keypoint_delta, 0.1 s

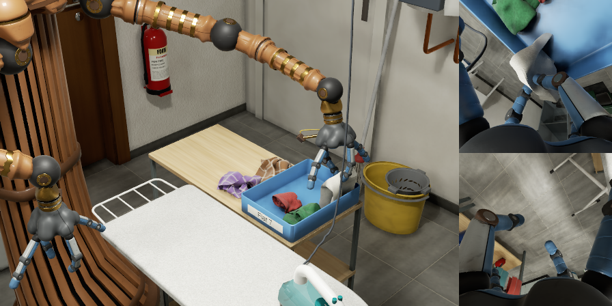R -477 1128 1327, 0 100 0, 78 0 -63, 66, tips 0 -43 179, 146 0 157, 0 43 179, -146 0 157. L 334 1137 1728, 14 95 -26, -65 29 70, 0, tips 0 6 177, 140 0 161, 1 -13 179, -140 0 161. Base. Camera 2124, -1 52 86, 100 2 0

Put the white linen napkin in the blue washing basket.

R500500500496500503503500498t500501500i500500500m500500500r500500500 L497510509501500496500499496t500497498i500500500m500512493r500500500 B500500500
